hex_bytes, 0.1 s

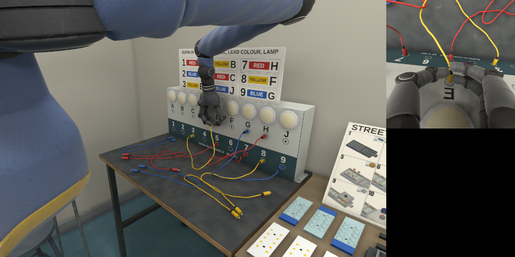R 95 347 1058, 14 98 13, -73 2 68, 1, tips 0 -13 159, 15 7 158, -15 13 161. Base. Camera 511, 0 33 94, 100 1 0

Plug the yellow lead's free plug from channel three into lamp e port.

806807804800800800FFF80080D7F98008008008007F47FB800800800
